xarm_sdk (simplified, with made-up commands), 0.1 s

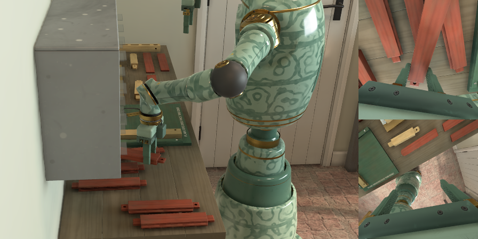R 334 -241 286, 0 0 -100, 0 -100 0, 110. L 357 408 56, 1 1 -100, -15 -99 -1, 40. Base. Camera 101 1762 867, 11 -89 -44, -99 -14 4
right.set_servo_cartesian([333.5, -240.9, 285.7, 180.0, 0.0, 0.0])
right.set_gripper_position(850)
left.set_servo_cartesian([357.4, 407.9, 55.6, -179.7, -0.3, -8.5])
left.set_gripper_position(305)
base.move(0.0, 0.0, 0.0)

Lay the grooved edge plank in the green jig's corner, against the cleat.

right.set_servo_cartesian([333.6, -241.1, 285.5, 180.0, 0.0, 0.0])
left.set_servo_cartesian([381.2, 344.5, 55.1, -179.9, -0.7, -23.5])
left.set_gripper_position(216)
base.move(-0.1, 0.2, 0.0)
